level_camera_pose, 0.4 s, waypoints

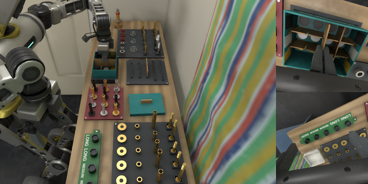R -221 508 352, 0 100 0, 17 0 99, 110. L -140 698 885, -2 100 0, -4 0 100, 1. Base. Camera 777, 3 72 69, 100 -4 0
R445627338500600500517500599110 L465675471498600500496500600001 B500500500

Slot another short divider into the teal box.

L465681471498600500496500600000
